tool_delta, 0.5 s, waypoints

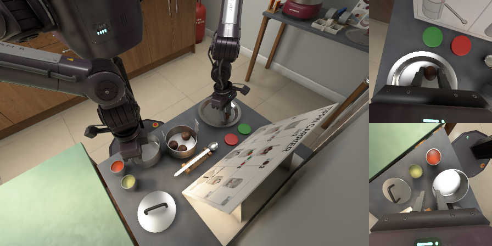R -157 501 268, 0 100 0, -20 0 98, 26. L 162 584 497, 20 96 -17, -65 0 -76, 33. Camera 612, -2 78 62, 100 3 0

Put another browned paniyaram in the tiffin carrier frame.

R500500500500499500500 L503500490500499499495
